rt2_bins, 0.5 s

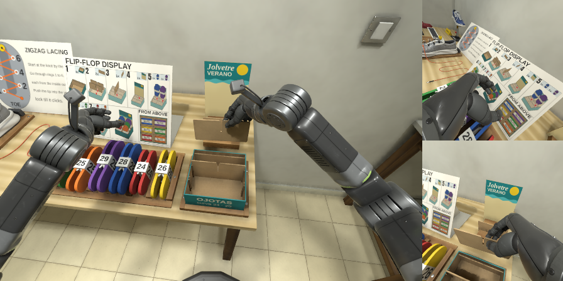R 508 -52 1057, 11 49 -86, 99 -13 6, 0, tips 15 38 124, 24 52 125, 6 52 125, -10 42 56, -22 42 51. L 517 292 1062, 69 -44 -57, -53 -85 0, 47, tips 15 -16 124, 24 -78 125, 6 -77 125, -10 -40 66, -21 -39 59. Base. Head 0 48. Camera 72 1 1463, 67 0 -75, 0 -100 0

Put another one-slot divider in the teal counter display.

0 43 138 123 128 128 128 255 128 128 128 128 128 128 128 128 128 128 128 128 128 128 128 128 128 128 128 128 128 130 128 128 128 128 128 128 128 128 128 128 128 128 128 128 128 128 128 128 128 128
